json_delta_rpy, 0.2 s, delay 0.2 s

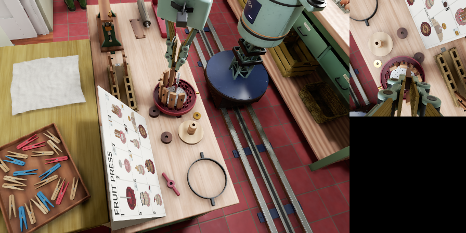R 710 479 295, 2 0 -100, 85 -53 2, 9. Camera 889 945 816, -21 -45 -87, -96 25 11

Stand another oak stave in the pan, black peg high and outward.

{"arm": {"position": {"x": -21.8, "y": 4.4, "z": -24.5}, "rotation": {"roll": -0.2, "pitch": 0.0, "yaw": -5.6}, "grip": 0.00}}
